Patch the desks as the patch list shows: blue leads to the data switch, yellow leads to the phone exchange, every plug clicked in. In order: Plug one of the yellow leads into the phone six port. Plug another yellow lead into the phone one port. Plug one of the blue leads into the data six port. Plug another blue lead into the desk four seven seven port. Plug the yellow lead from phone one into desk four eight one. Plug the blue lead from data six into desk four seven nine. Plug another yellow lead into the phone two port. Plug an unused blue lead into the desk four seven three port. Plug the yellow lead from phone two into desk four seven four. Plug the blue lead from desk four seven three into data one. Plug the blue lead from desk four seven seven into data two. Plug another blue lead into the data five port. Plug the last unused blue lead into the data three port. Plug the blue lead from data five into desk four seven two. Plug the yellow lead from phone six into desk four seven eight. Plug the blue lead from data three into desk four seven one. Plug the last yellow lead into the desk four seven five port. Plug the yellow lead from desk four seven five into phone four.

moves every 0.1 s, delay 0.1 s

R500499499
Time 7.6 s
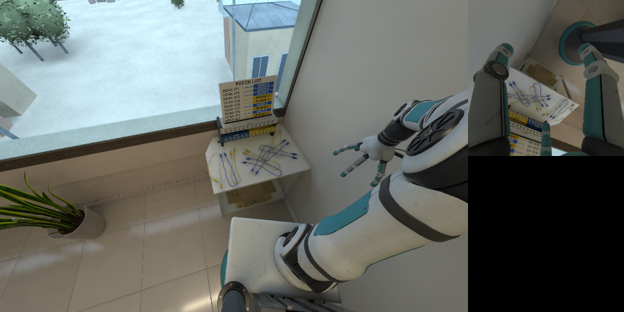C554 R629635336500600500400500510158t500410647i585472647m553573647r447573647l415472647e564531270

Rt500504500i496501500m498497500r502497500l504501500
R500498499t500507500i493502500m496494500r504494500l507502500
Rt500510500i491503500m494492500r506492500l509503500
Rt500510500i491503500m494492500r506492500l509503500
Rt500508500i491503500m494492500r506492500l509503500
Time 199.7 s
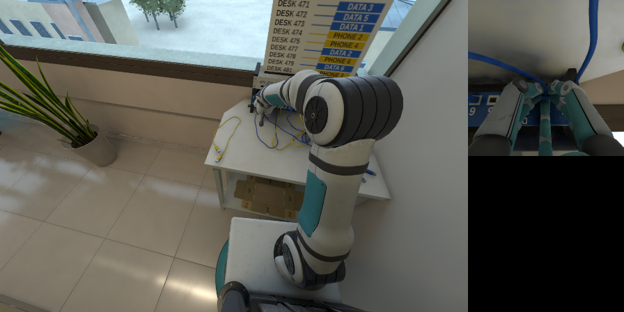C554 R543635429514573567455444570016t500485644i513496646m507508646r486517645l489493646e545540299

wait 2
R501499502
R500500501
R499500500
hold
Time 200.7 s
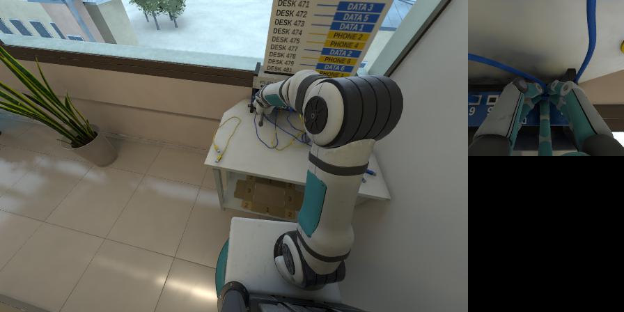C554 R542635429514573566456445570016t500485644i512496646m507509646r485516645l488493646e545540299

R500498498
R500498500
hold
R501499501
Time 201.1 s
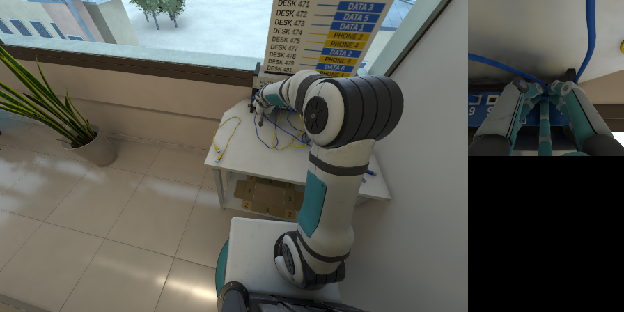C554 R542635429514574566456445571016t500485644i512497646m507509646r485516646l488493646e545540299

R501499502
R501498502
hold
R501496500
R502496499
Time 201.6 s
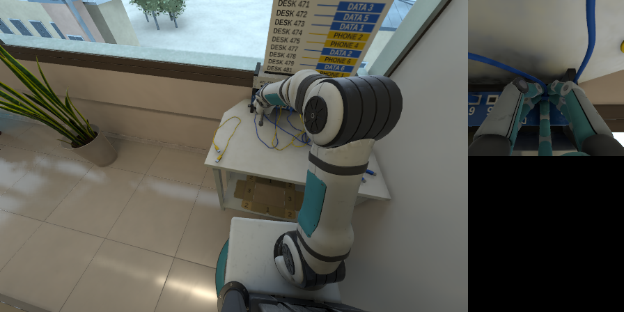C554 R543635429514574566455445571016t500485644i512496646m507509646r485516645l488493646e545540299

hold
R503496498
hold
R502496500
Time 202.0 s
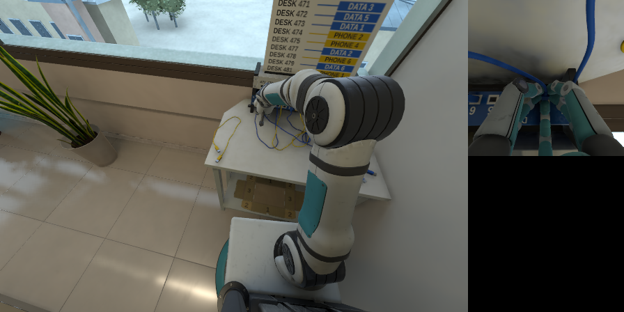C554 R543635428514574566455445571016t500485644i512496646m507509646r486517646l488494646e546539298

R501498501
R501498502
R501498502
R501499502
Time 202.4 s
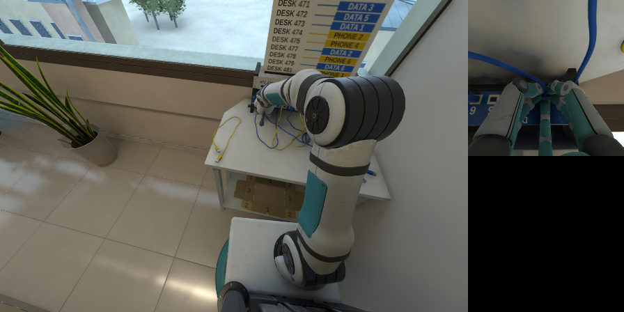C554 R543635429514574566455445571016t500485644i512496646m507509646r486517646l488494646e546539299

hold
R502498501
R503499499
hold
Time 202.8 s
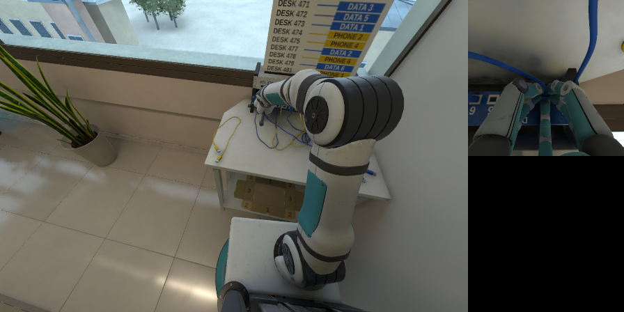C554 R543635429514574566455445571016t500485644i512496646m507509646r486517646l488494646e546539299

R503500498500500500500
hold
R503500500
hold
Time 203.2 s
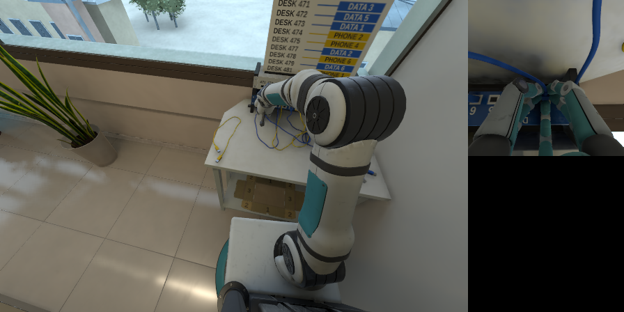C554 R544635429513574566455445570016t500485644i512496646m507509646r486517646l488494646e546539298

R502500501
hold
R502500502
hold
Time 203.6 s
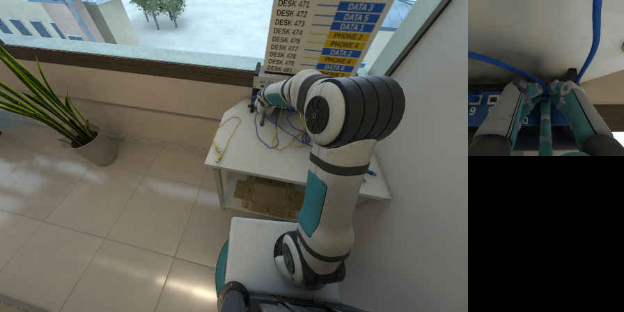C554 R544635429513574566455445570016t500485644i512496646m508509646r486517645l488494646e546540299

R501500502
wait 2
R502500501
hold
R502501500
R501501499
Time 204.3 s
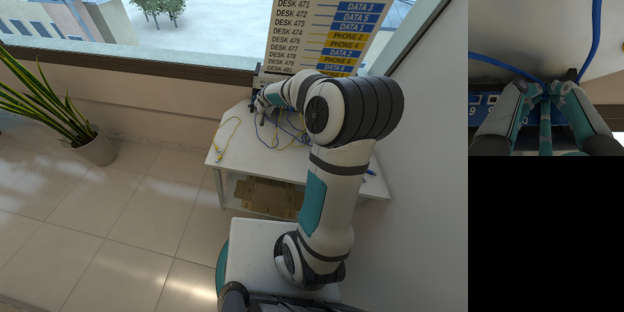C554 R543635429513574566455445570016t500485644i512496646m507508646r486517645l488494646e546540299

R501501500
R501501501
hold
R501500502
hold
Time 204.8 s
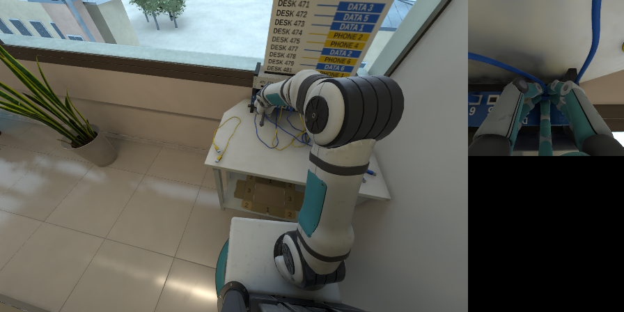C554 R543635429514574566455445570016t500485644i512496646m507508646r486517645l488494646e546540299

R501502500
R500502500
R500501501
hold
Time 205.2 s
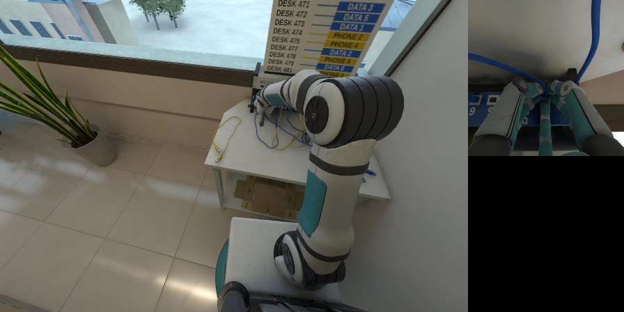C554 R543635429514573567455445570016t500485644i512496646m507509646r486517645l488494646e545540299

R501501501
R501500502
R501501502
R500502501
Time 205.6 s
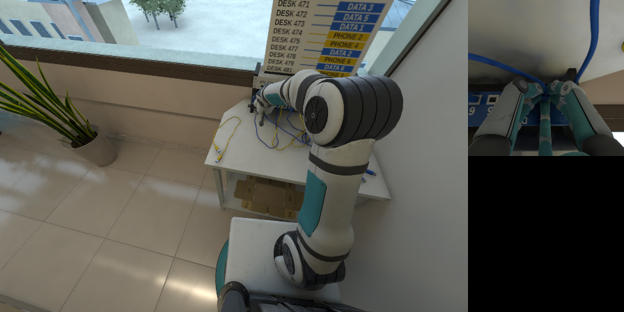C554 R543635429514574566455445570016t500485644i512496646m507508646r486517645l488493646e545540299

R500501500
hold
R501501501
hold
R501500502
R500501501
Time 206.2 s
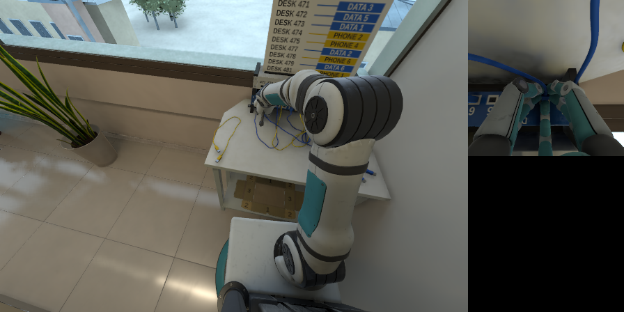C554 R543635429514573566455445570016t500485644i512496646m507509646r485517645l488493646e545540299

hold
R500501500
hold
hold
R501499503504500499500t500510494i481506488m488484487r512487490l519509487
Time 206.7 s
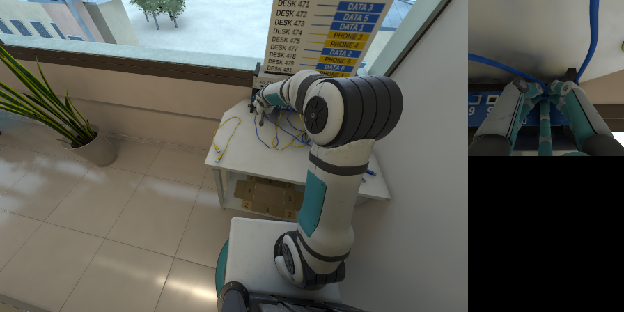C554 R543635429514573566455445570016t500485644i512496646m507509646r485517645l488493646e545540299

R501496505508501498500t500508495i483505490m489487489r510489492l516508489
R501493505507501498500t500507496i484505491m490488490r509491493l515508490
R501490504i485506492m490489492r508492494l514508491
R502490506502500500500t500507497i485506492
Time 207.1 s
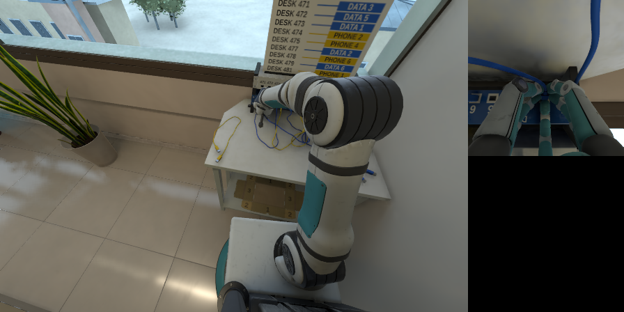C554 R543635430516569571455441567015t500484645i513495646m508508646r487516645l488492646e545539299

R503494507i486505492m491489491r501499499l514508491
R504495511m491489491r500500501
R505496514
R504497515i487505493m492490492l514508491
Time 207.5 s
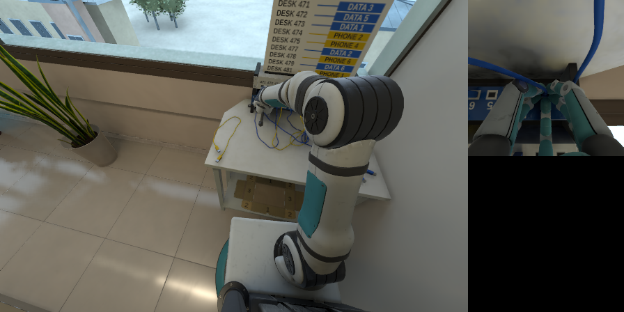C554 R543633432516569571455441567009t500484645i512495646m507508646r493510641l488492647e545540300

R504496515
R504497515t500503499i491505496m494495496r497504502l509507495
Ri492505497m495496497l508507495
hold
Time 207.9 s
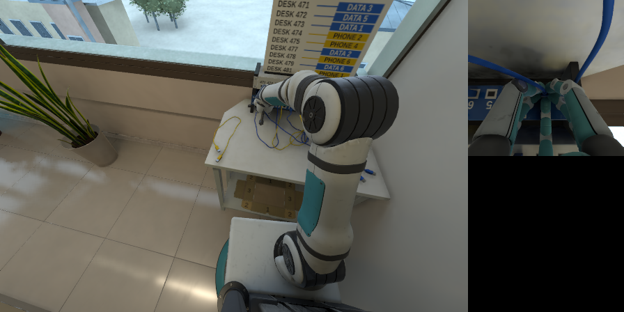C554 R544633433516569571455441567011t500483645i513493646m508507646r492510641l488491647e545540301

R503498514
Rr499503501l509507494
R502500508t500503499i494505497m496499498r498503502l506506496
R501501501t500501500i500503499m500505500r497504504l499503498
R500502499t500497501i506501501m504510501r497505504l494502499
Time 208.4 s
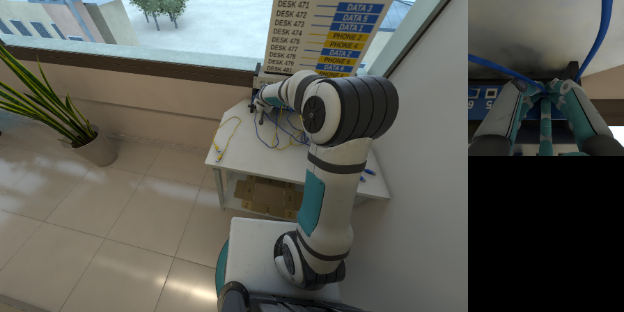C554 R543633432516569571455441567013t500482646i513493646m508507646r491513642l487491647e545540301

R500501499t500496501i508500501m505509500l493501499
R499496494501499500500t500496501i508499501r498504502l493502500
R498490487m504505501r497504502l496501500
R495479475501499501500i501499500m503504501r498502501l499500500
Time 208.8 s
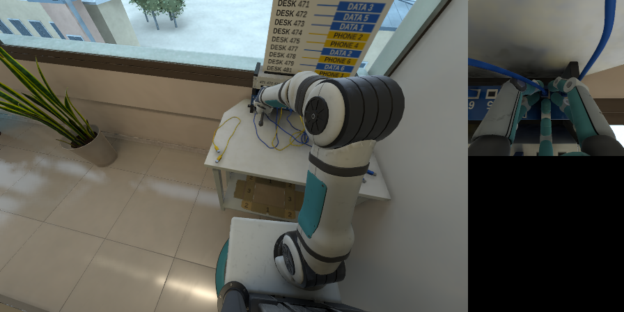C554 R543633430516567572454440566024t500479646i519494646m510515645r488516646l481493646e545539297

R494470465502500501500t500499500i501500500m502502501r499501500l499499500
R494462458502501502500t500496499i504499500m503504500r498503499l495498500
R497459455502503502500t500495500i505499500r497504500l494498500
R514467457500507503500r498503500
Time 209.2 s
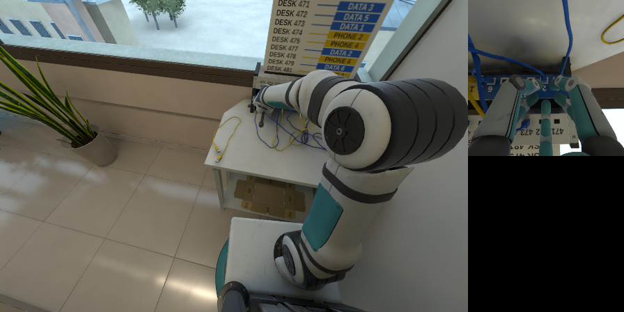C554 R540621417514566574455438564031t500477646i522493646m514519646r486519646l478493646e546532282

R533480461498512503500l498499500
R549493469496515504500
R556501475495518504500
R559505477494520504500
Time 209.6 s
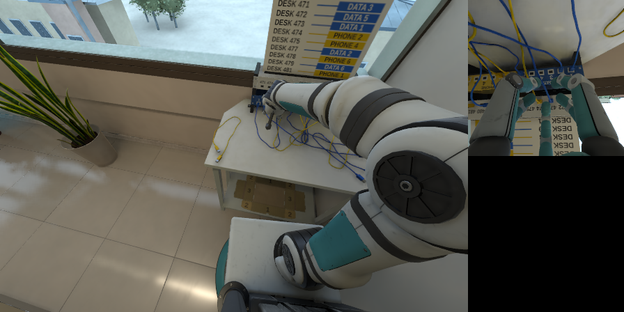C554 R552612401522568570468437571037t500473647i526492646m516522646r484522646l474491646e550529264

R560505477493520505500
R560505478493520505500
R560505478493521506500
R560506478493522506500
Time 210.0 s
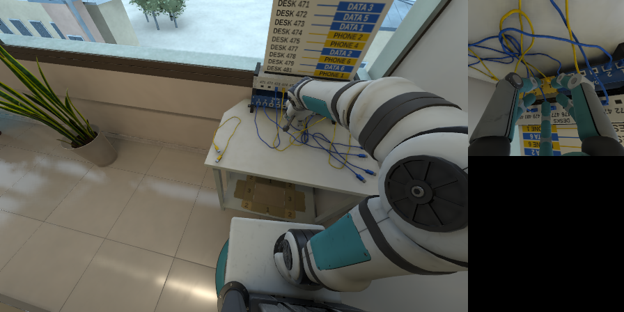C554 R577614391535576555495442582038t500473647i526492646m516522646r484522646l474491646e551529262

R560505478494522506500
R559505478494522507500
R560505478495522508500
R560505479496521508500
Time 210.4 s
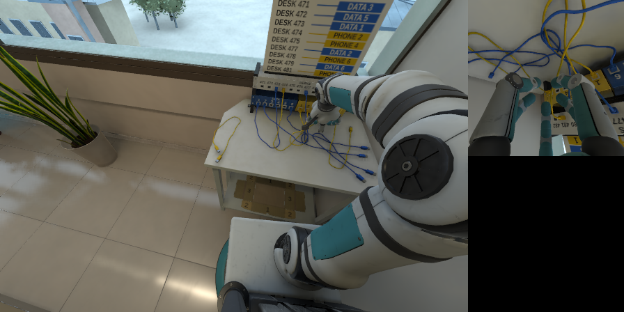C554 R606617380541585533531453582038t500473647i526492646m516522646r484522646l474491646e554529268

R560505478496521508500
R560505478496520508500
R560505478497520507500
R559508478498519507500
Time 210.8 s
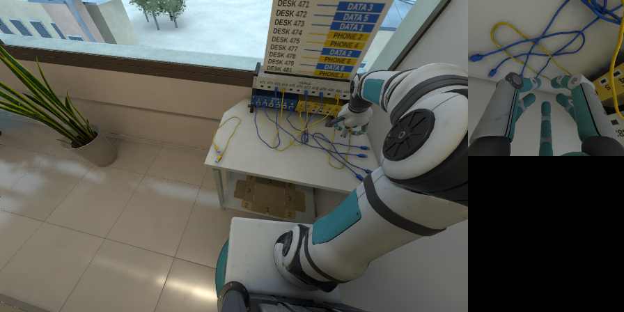C554 R628619371538591518557462573038t500473647i526492646m516522646r484522646l474491646e559531274

R556512478498517507500
R544523483497514508500
R529534489495510508500
R514533495495506507500
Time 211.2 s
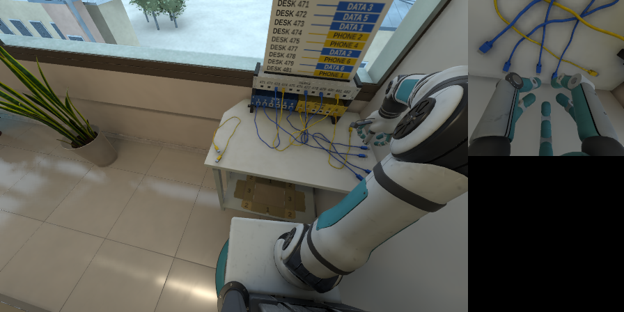C554 R652628362528596504579474556038t500473647i526492646m516522646r484522646l474491646e574537286

R504523498497502504500
R499511499499501502500
R499504499
R500500499499500500500
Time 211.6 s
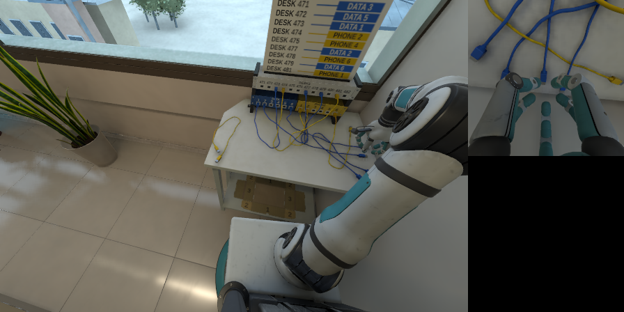C554 R654637361522598499582482554038t500473647i526492646m516522646r484522646l474491646e578540289

hold
hold
hold
hold
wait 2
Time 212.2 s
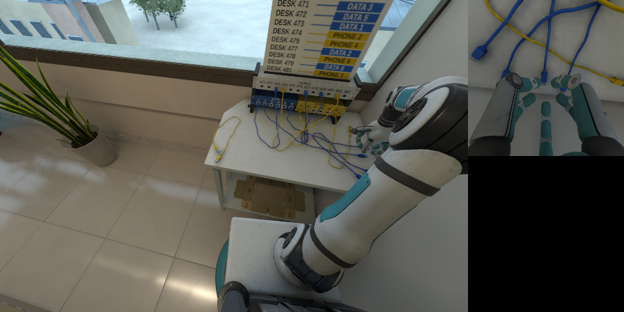C554 R654637361522597498582482554038t500473647i526492646m516522646r484522646l474491646e578540289

R499500500
R498500500
hold
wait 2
R499509498501502500500
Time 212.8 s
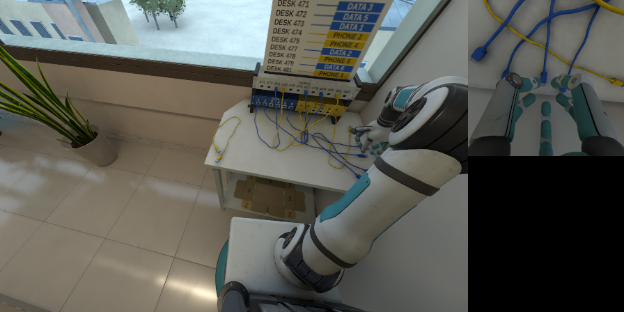C554 R654637361522597498582482554038t500473647i526492646m516522646r484522646l474491646e578540289

R498518496501505500500
R498522496500505500500
R498520497500504500500
R498517498
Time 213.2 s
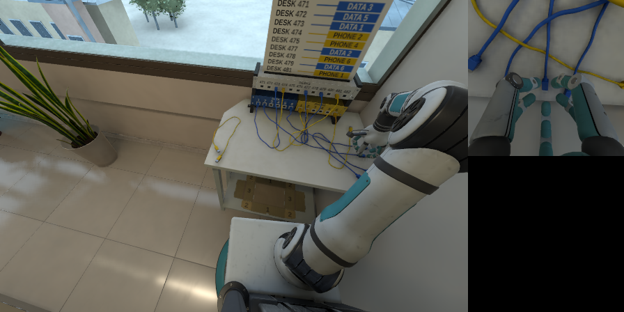C554 R653644360522598498585482549038t500473647i526492646m516522646r484522646l474491646e579541290

R500512499500501500500
R500507499
R500505499
Rt500500501i499500500m500499500r501499500l501501500
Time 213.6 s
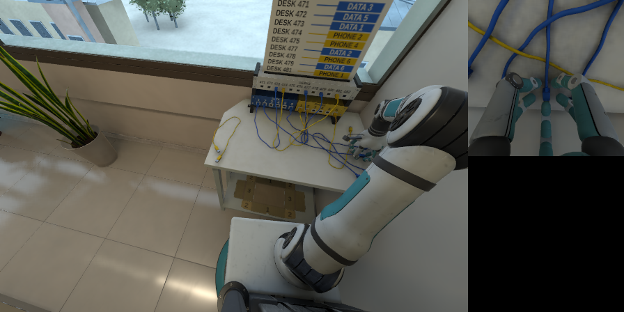C554 R653649360522598497586482547037t500474646i526492646m516522646r484522646l474491646e580542292

Rt500503501i496500500m498497500r503496500l504502500
hold
Rt500503501i496501501m497497501r500500499l504501501
Rt500504500i496501500m497496500r500500499l504501500
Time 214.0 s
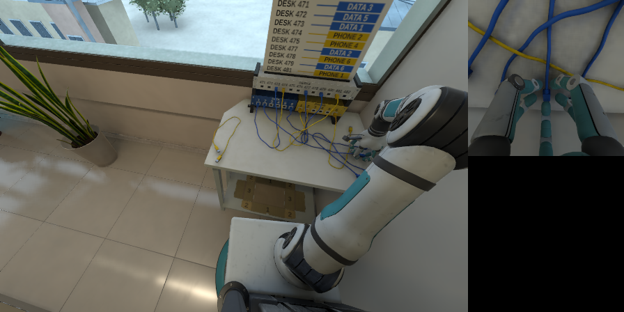C554 R653649360522598497586482547032t500478646i522493646m514519646r484521647l477493646e581542292

Rt500504501i496501501m497496500l505501500
Rt500503501i496501501m497495500l505502500
Rt500503501i496501501m497496500r500500501l505502500
Rt500504500i495501500m497495500l505502500
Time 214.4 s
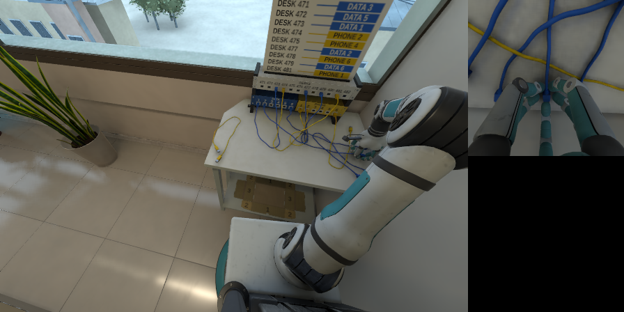C554 R653649360522598497586482547026t500483646i517495646m511516647r484522646l481494647e581542292

Rt500499500i500499500m497495500l506502500
Ri501499500m496495500l506502500
Rm499499499l506502500
Rt500504499i494502498m496495496r504496498l506502497
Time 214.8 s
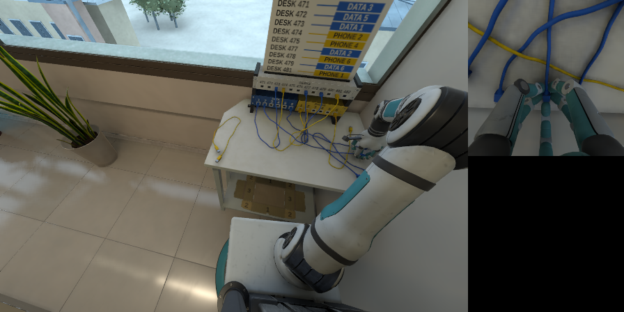C554 R653649360522597497586482547023t500484646i516495647m509511648r483522647l487496648e581542292

Rt500510495i486505492m490488490r509489493l513505490
Rt500515492i478507487m486481485r513482489l520507484
Rt500515491i478507485m485480484r514481488l522507484
Ri479506486r512484491
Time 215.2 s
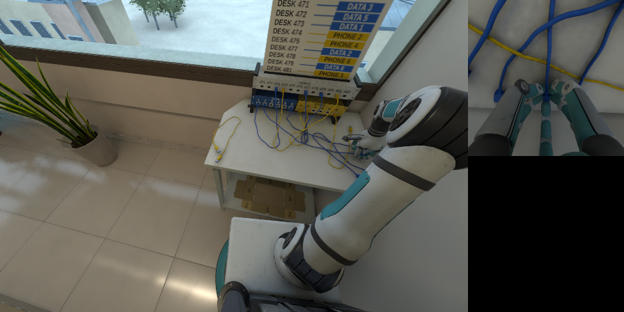C554 R653650360523597497586481547018t500487645i514496646m509510647r486519644l489496646e581542292

R499501499l521508485
R499500499
R499497499
R499494499
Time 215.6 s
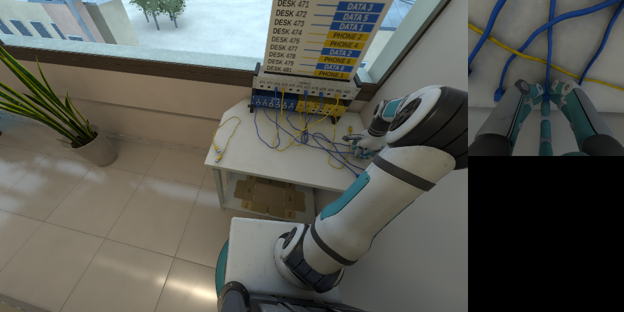C554 R653649360523597497586481547017t500487645i514497646m508510646r485519645l489496646e580542292

R500489499
R500485499t500511494i482504490m487484488r510487492l518506488
R500483499t500509495i486503492m489486490r508490493l515505490
R500484499
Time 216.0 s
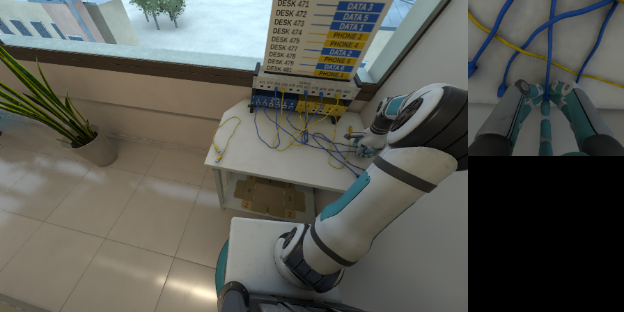C554 R653645360522598497586482547017t500487645i513497646m508510647r486518645l489496646e579541291

R500490499
hold
hold
R499499499
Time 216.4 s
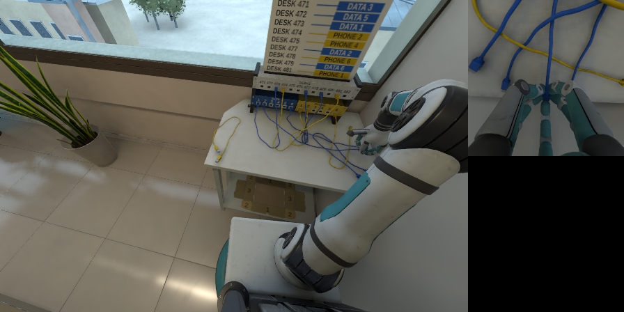C554 R653642360522598497586482547017t500487645i514497646m508510647r485518645l489496646e579540290

R498498499
R493494499500499500500
R486490498501497499500
R473486496502493498500
R461482495502489497500
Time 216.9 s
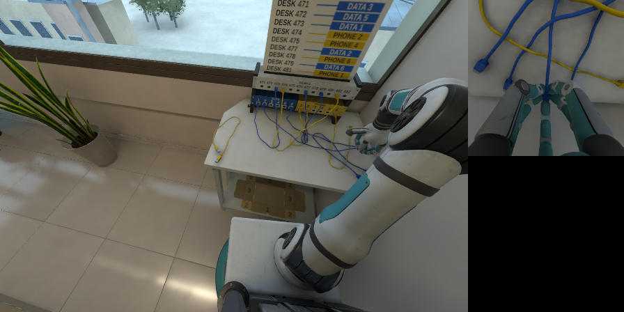C554 R649639359523597499584481550017t500487645i514497646m508510647r485519645l489496646e573537286

R452481494502485496500
R449483495503483496500
R448485495504481496500t500511494i483504490m488484488r510488492l517506489
R448485496505480495500t500512493i481505488m486482486r511486491l519507487
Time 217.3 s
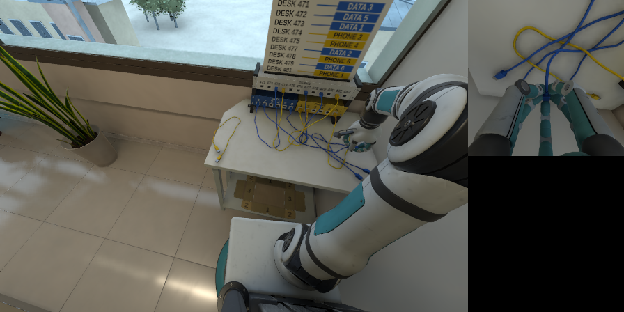C554 R629632358528596509570473567017t500487645i514497646m508510647r485519645l489496646e559530271

R448487499505479495500t500514492i479505486m485481484r512484489l521507485
R448489503505478495500
R448492508506477494500
R449493511506476494500
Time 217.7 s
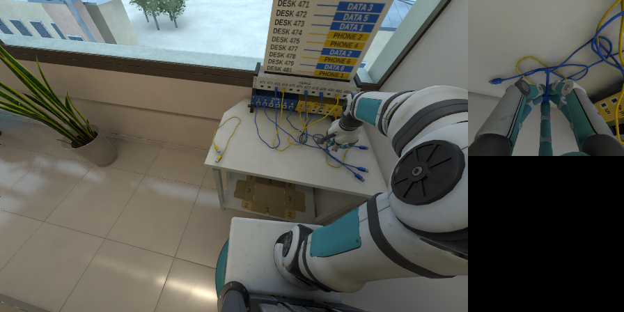C554 R606626359531591525542463583017t500487645i513497645m508510647r485518645l489496646e550529255

R450494514506475495500
R451495517506475495500
R455496525505476495500
R460498532505478495500
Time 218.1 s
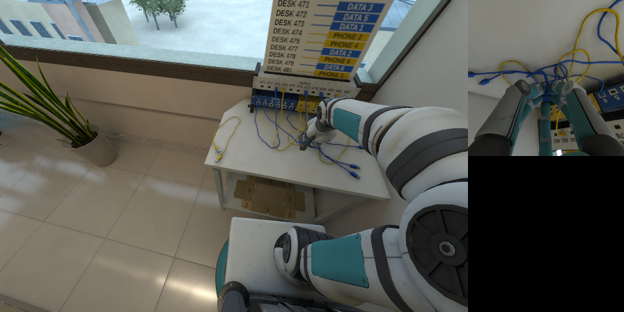C554 R584624367527586544506453588017t500487645i513497645m508510647r485518645l489496646e549529248

R467501540504480495500
R472502544504482495500
R476503547504484496500
R480504548505485496500
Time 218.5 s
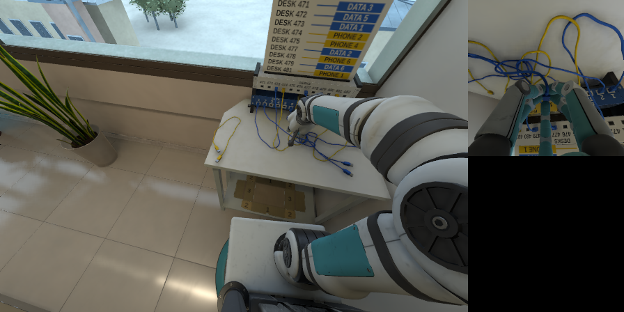C554 R571624382520581554480449584017t500487645i513497645m508510647r485518645l489496646e550529257

R489508550505488496500
R498512550504491496500
R505518546502493497500
R508522539501495497500
